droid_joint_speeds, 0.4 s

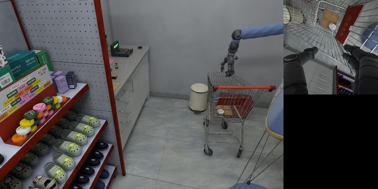R joints 126 83 -138 108 -71 -1 -26, 598 -661 958, 11 2 -99, -74 67 -6, 78, tips 0 -51 176, 15 49 178, -15 50 178. Torso joints 773. Base. Camera 193 1135 1803, 53 -66 -53, -80 -60 -5

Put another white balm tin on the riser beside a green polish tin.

[-0.18, -0.03, -0.32, -0.34, 0.43, 0.06, -1.22, 0.49, 0.000, 0.000, 0.000, 0.000, 0.000, 0.000, 0.000, 0.000, 0.000, -0.003, 0.000, 0.000, 0.000]
